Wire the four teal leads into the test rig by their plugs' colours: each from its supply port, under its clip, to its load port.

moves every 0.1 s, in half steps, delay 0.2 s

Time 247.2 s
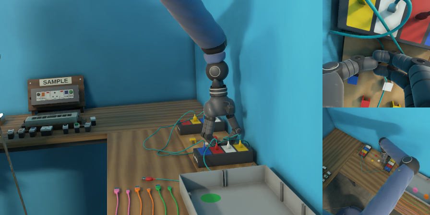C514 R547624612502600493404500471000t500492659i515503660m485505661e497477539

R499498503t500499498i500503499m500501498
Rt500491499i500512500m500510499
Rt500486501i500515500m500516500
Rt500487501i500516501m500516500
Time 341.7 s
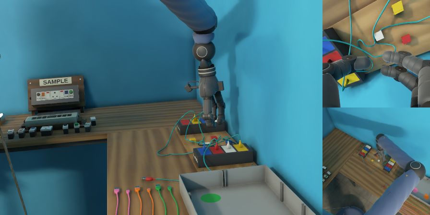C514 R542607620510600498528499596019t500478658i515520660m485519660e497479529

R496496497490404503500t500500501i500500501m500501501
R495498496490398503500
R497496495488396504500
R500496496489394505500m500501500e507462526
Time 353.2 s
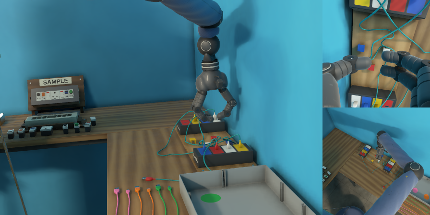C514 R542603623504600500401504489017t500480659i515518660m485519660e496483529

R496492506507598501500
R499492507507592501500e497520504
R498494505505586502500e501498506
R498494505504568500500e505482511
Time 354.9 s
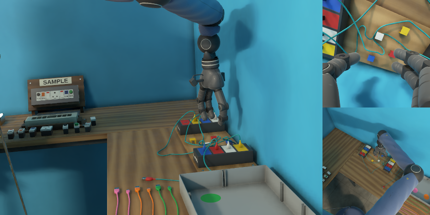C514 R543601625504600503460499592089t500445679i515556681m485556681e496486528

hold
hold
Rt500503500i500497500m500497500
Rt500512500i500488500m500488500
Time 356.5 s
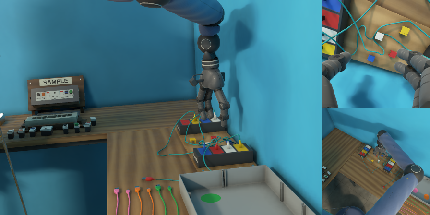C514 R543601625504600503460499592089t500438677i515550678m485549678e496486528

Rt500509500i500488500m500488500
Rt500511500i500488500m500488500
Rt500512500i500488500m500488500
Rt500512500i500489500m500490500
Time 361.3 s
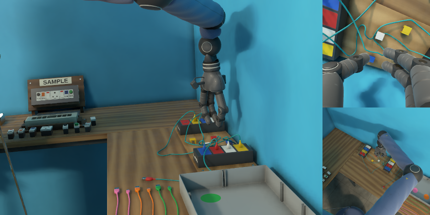C514 R543603626504600503460499592025t500475677i515523678m485523678e495487528

R502504504
R500506504
R499506503
R499504503
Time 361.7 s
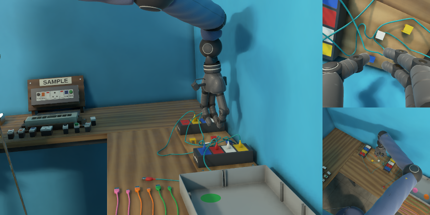C514 R544605626504600503460499592025t500475677i515523678m485523678e495488529

R501504502
R499504503
R499504503
hold
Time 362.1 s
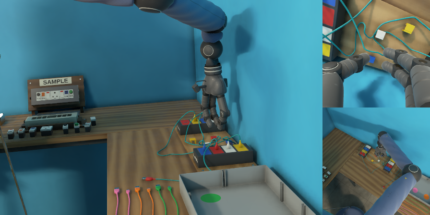C514 R545607626504600503460499592025t500475677i515523678m485523678e495489530

R498500501
hold
hold
hold
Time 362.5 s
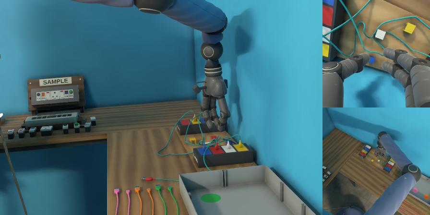C514 R545608626504600503460499592025t500475677i515523678m485523678e495490530

R498502501
R496508500
R494516501498500501500e498504510
R494520501
R496522502
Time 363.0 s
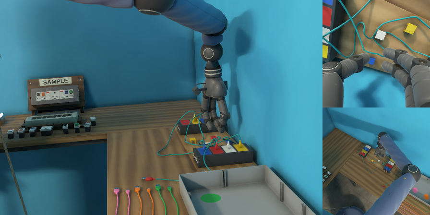C514 R545609626504600503460499592025t500475677i515523678m485523678e495491531

R497526499
R503524501501500502500
R507522501
R507520501
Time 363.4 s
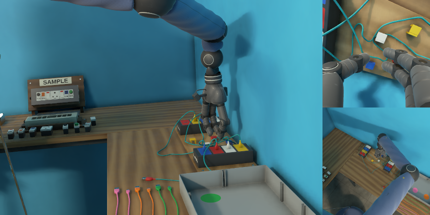C514 R544615626503600502460499592025t500475677i515523678m485523678e495492532

R505520502
R502514504499498498500
R501508502
R501502502
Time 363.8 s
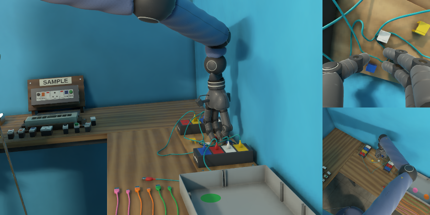C514 R546619626502600503460498592025t500475677i515523678m485523678e494495535

hold
hold
hold
hold
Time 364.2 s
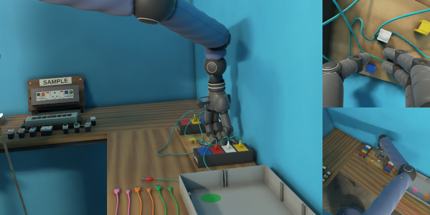C514 R547621626503600502460499591025t500475677i515523678m485523678e494496536

hold
R501484502
R504470503
R500452504
R490442507
R479440515498498501500
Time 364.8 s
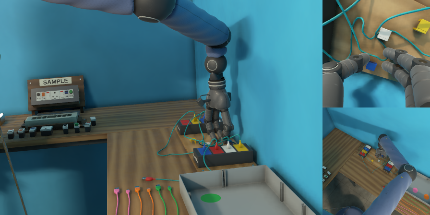C514 R548618626503600502460499591025t500475677i515523678m485523678e494495535

R473444525497496504500e506468521
R467452533496494505500e507450532
R467458533495494503500e507452535
R472468524496496502500e506466529
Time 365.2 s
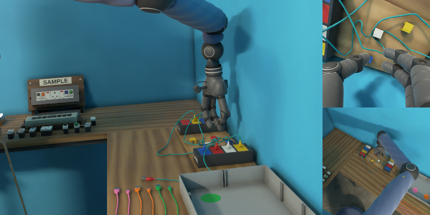C514 R544607629502600502458499591025t500475677i515523678m485523678e496488535

R480478515499498503500e504476521
R490490507
R496494505
hold
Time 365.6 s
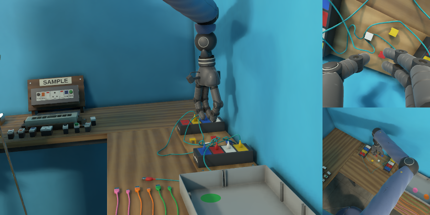C514 R539600634501600500456501590025t500475677i515523678m485523678e497479539

hold
hold
Rt500490503i500510503m500510503
Rt500473506i500531506m500531506
Rt500453505i500545505m500553504
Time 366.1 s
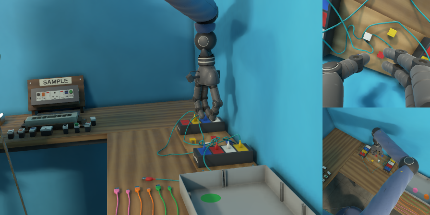C514 R539600634500600500455500590025t500475677i515523678m485523678e497479540

Rt500447499i500546500m500548501
Rt500460494i500535496m500534496
Rt500478494i500525494m500521494
Ri500515496
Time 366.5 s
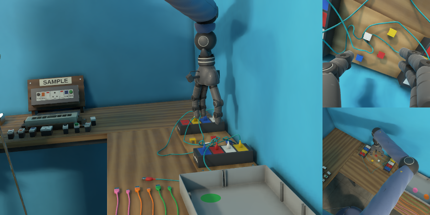C514 R538600634500600500455500590114t500431683i515565684m485570684e497479540

Rt500495498
Rt500502499i500498499m500498499
Rt500511499i500489499m500489499
R498498501498498501500t500512500m500489500
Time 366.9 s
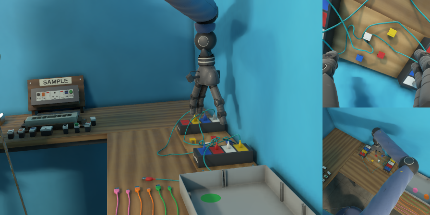C514 R539600634500600500455500590152t500410677i515590679m485590679e497479540

R498498501498496501500t500511499i500490499m500489499
R496496502499496498500t500507500i500488500m500489500
R497496499499494498500t500506500i500487500m500489500
R497498499499492498500t500505500i500487500m500488500
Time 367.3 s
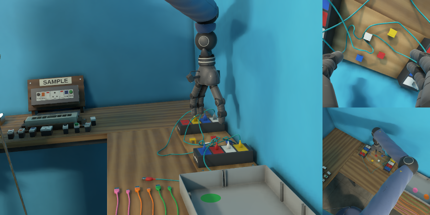C514 R539600634500600499455500589136t500420677i515579678m485579678e497479541

R497498499499492498500t500506500i500488500m500488500
R496498502497490499500t500507500i500487500m500488500
R498498501498490501500t500508500i500487500m500488500
R498498501498488501500t500509500i500488500m500488500
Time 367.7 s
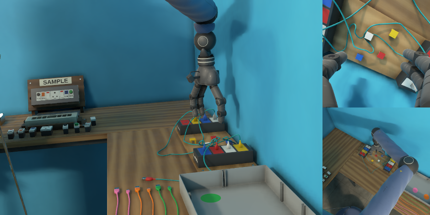C514 R539600634501600499450502586111t500429677i515562678m485563678e497478541

R497498499499486498500t500509500i500488494m500488497
R496498500499486498500t500509500i500488488m500488491
R497498499497486499500t500510500i500487484m500487485
R497498499496484497500t500510500i500489488m500488486
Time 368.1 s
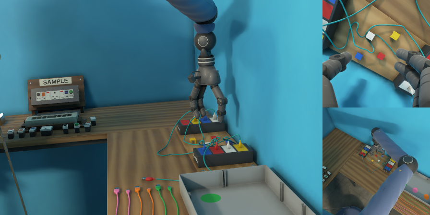C514 R539600634501600498442502581086t500439677i515547677m485549678e497477542

R498500501498482496500t500511494i500489493m500490490
R497500499499482498500t500512489i500490498m500490496
R497498499497482499500t500512484i500488499m500491498
R497498499497482499500t500512487i500495500m500488500
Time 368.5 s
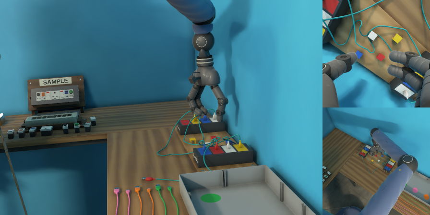C514 R539601633503600497433505574058t500452676i515531661m485532662e497476542

R498498501499482498500t500510492i500495500m500495500
R497500499498480496500t500507497i500496500m500495500
R497500499498480496500t500506500m500497500
R496498500498480496500t500505500e501492506
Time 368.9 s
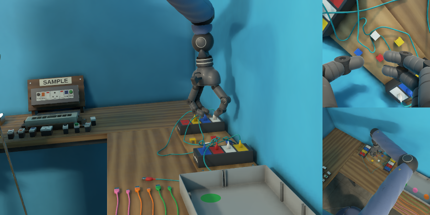C514 R539601633504600496424506564032t500467659i515522660m485521660e497475542

R497498499497480499500t500507500
R497498499497480499500t500506500
R498498501498480496500t500505500
R500498500498480496500t500500499i500499500m500499500
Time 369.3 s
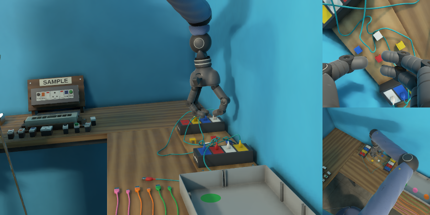C514 R539602633507600495416508553023t500473659i515518660m485519660e498473543

R499500498498480496500t500502499i500498499m500498499
R496500497499480498500t500501500i500499500m500499500
R497500499499480498500t500503499i500498499m500498499
R498498501499480498500t500502500i500501500m500501500
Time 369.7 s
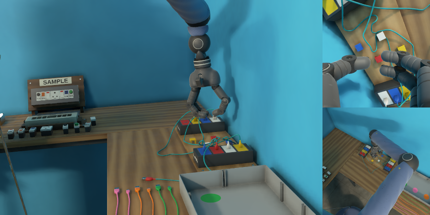C514 R539602632510599495408511538017t500478658i515518660m485518660e498471543

R497498499500480496500
R499500498500482496500t500500501
R501500497499482498500
R500498500499482498500
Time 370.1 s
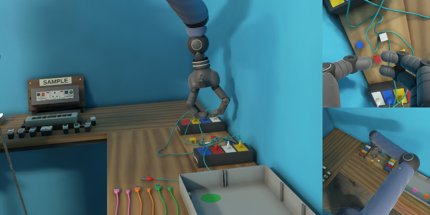C514 R539602632512599496404513524014t500481658i515517660m485517660e498470541

R500498500499484498500e499494498
R499498498501484497500
R500498500501484497500
R499500498499486498500
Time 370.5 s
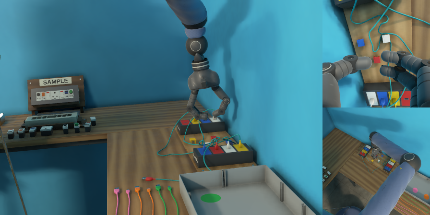C514 R540603631514599498402514512015t500480659i515518660m485518660e498469541

R498498501499486498500
R498498501499488498500
R500498500501488497500
R500498500501490497500
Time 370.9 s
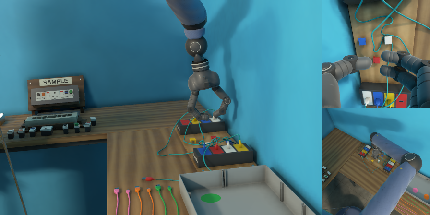C514 R540603631516599499401516501015t500480659i515518660m485518660e498467539

R499498498499492498500
R498498501499492498500
R499498503500492500500
R498498501500494500500
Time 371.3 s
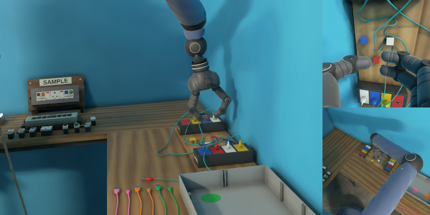C514 R541603631517599501402517493015t500480659i515518660m485518660e498467538

hold
hold
hold
R505516488495494498500
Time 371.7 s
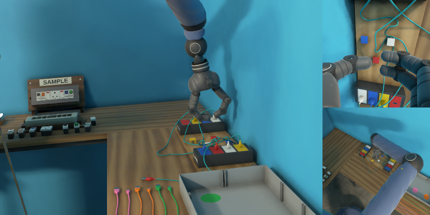C514 R541604631517599501402517489015t500480659i515518660m485518660e498466538

R512536476489492497500
R515546472487492497500e499522530
R514542475487492497500
R509536482490494498500
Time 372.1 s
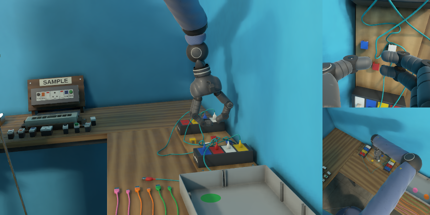C514 R543609627518598497403518485015t500480659i515518660m485518660e498468539

R506530490
R504526495
R503524496
R500514500
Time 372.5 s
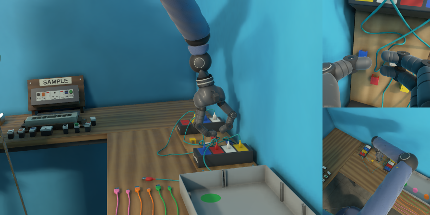C514 R545616624519598493403517480015t500480659i515518660m485518660e498472544

hold
R499496503
Rt500505500i500496500m500496500
Rm500495500
Rt500505500i500496500
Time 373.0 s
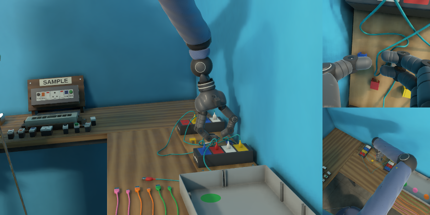C514 R546620623519598493403517480015t500480659i515518660m485518660e497475545

Rt500504500i500495500m500495500
Rt500503500m500495500
Rt500504500i500496500m500495500
Rt500504500i500495500m500495500
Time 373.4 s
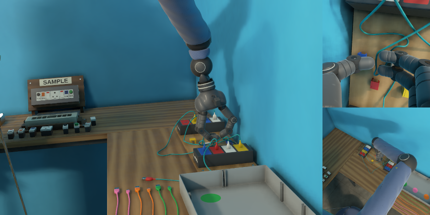C514 R546620623519598493403517480005t500486659i515513660m485513660e497475545

Rt500504500m500495500
Rt500504500i500495500m500495500
Rt500505500i500495500m500495500
Rt500505499i500495500
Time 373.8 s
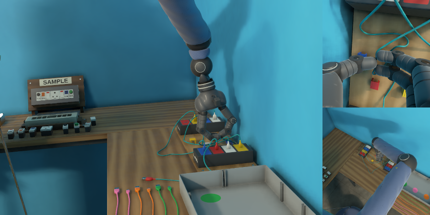C514 R546620623519598493403517480000t500490659i515508660m485507660e497475545

Rt500502498i500498499m500498499
Rt500504496i500496497m500496497
hold
Rt500505497m500496498
Ri500497498
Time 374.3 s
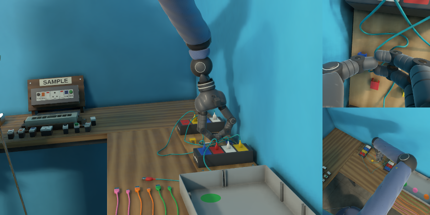C514 R546620623519598493403517480000t500492660i515506661m485505661e497475545

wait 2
R497482499501500502500
R495464498502500504500
R486444494504500507500
R471436492505500511500
R453444488506500515500e500466460
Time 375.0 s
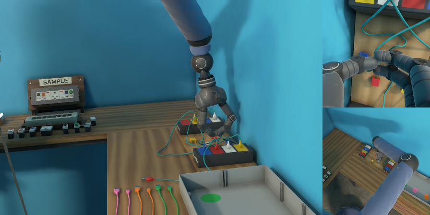C514 R545615623517598494403516481000t500492660i515506660m485504661e498472543

R436458485505498518500
R428472483505498518500
R426480479504496516500
R425488471501496511500
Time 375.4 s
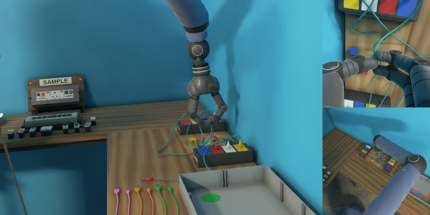C514 R537606620509600497402508480000t500492660i515506660m485504661e498465534

R424496469501494506500
R425502467500494504500
R425506464499492503500
R432508459499492503500
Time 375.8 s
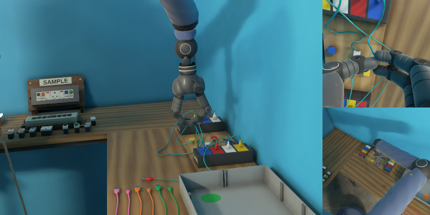C514 R519603614501600500403501477000t500492660i515506660m485504661e497464523

R439508451501492502500e492498450
R451510440501490502500
R463512432498490501500
R472514431498492501500
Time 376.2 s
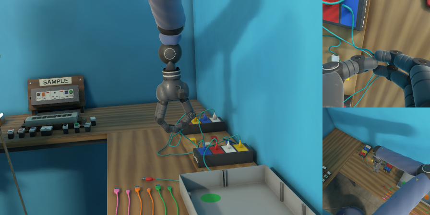C514 R506605604501600500404501471000t500492660i515506660m485504661e495464513

R476512436500492500500
R482508448500492500500
R490504467
R494500488498498501500
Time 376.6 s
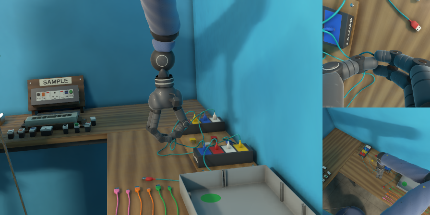C514 R500609589501600500406501465000t500492660i515506660m485504661e492464500

hold
hold
hold
R495498496
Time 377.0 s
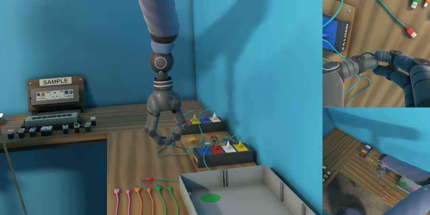C514 R500609587501600500407500463000t500492660i515506660m485504661e491465496

R494500492
R492500488
R491500487e496498484
R491502487e496498484
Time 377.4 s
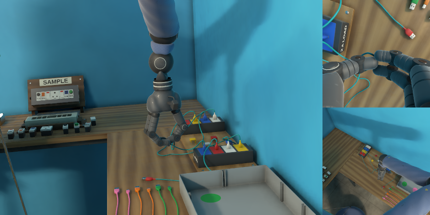C514 R499609586501600499407500463000t500492660i515506660m485504661e491465495

R491502487
R493500490
R495498494
R496498497
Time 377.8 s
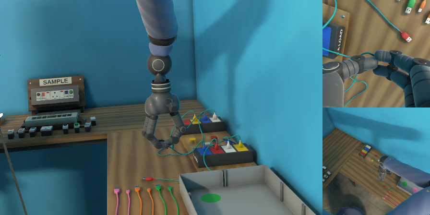C514 R498610582501600499407500463000t500492660i515506660m485504661e490464493

hold
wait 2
R497496499
R496498497
R495498494
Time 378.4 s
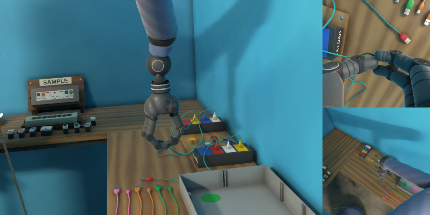C514 R497610581500600499407500463000t500492660i515506660m485504661e490465492

R494498492
R493498490
R494500492
R495500494
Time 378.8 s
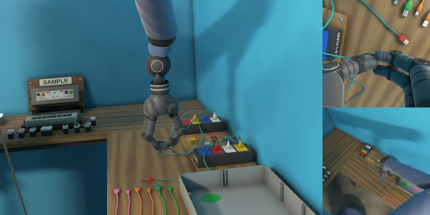C514 R497611580500600499407500463000t500492660i515506660m485504661e489465490

R495498496
hold
hold
hold
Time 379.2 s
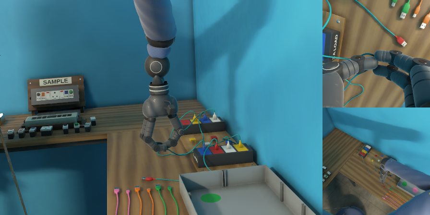C514 R496611578501600499407500463000t500492660i515506660m485504661e488465489

R497498499
R496498497
R495498494
R494500492
R494500492
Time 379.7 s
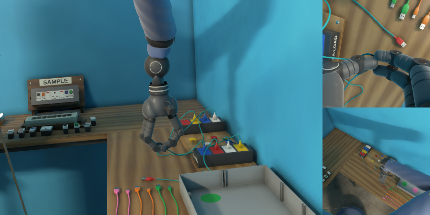C514 R496611578501600499407500463000t500492660i515506660m485504661e488465488

R494498496
hold
R496498502
hold
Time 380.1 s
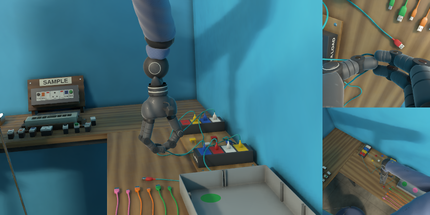C514 R495611576501600499407500463000t500492660i515506660m485504661e488465487

hold
R497496499
R496498497
R495500494
R495500494
R495498496
